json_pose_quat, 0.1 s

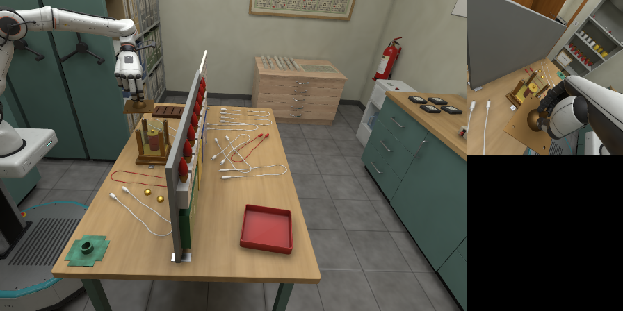R 608 202 236, -1 0 -100, 22 -98 -1, 10, tips 21 50 176, 34 80 178, 8 82 177, -14 61 80, -31 60 72. Base. Camera 993 -990 753, 5 82 -57, 100 -2 6
{"arm": {"position": [0.608, 0.202, 0.236], "rotation": [0.003, -0.994, -0.108, 0.003], "gripper": 0.010, "thumb": [0.021, 0.050, 0.176], "index": [0.034, 0.080, 0.178], "middle": [0.008, 0.082, 0.177], "ring": [-0.014, 0.061, 0.080], "little": [-0.031, 0.060, 0.072]}, "base": [0.000, 0.000, 0.000]}

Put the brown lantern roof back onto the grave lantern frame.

{"arm": {"position": [0.615, 0.192, 0.264], "rotation": [-0.001, -0.988, -0.156, 0.000], "gripper": 0.000, "thumb": [0.024, 0.077, 0.166], "index": [0.031, 0.067, 0.172], "middle": [0.008, 0.069, 0.172], "ring": [-0.014, 0.061, 0.079]}}
